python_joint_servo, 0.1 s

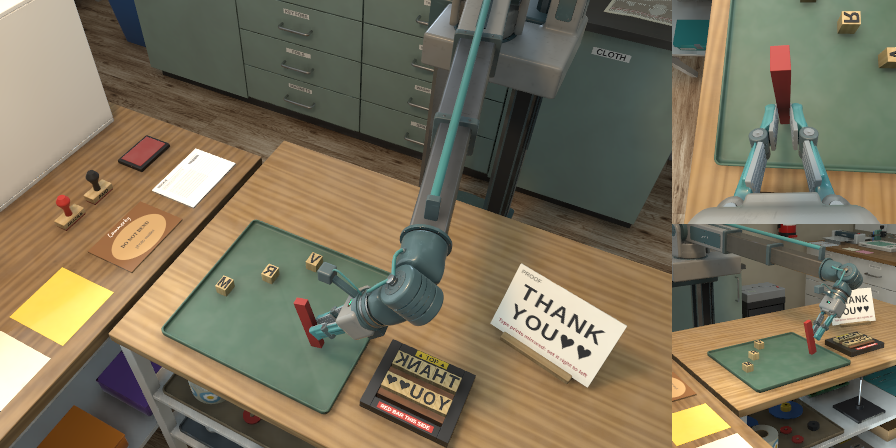R joints -11 86 232 231 -41 -91 98, 965 26 86, 5 -65 -75, -100 -7 -1, 13. Torso joints 696. Camera 1484 329 997, -60 -32 -73, -47 88 0
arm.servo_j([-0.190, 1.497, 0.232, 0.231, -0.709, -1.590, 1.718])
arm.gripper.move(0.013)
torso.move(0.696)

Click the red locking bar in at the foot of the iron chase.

arm.servo_j([-0.145, 1.557, 0.235, 0.234, -0.248, -1.556, 1.673])
arm.gripper.move(0.000)
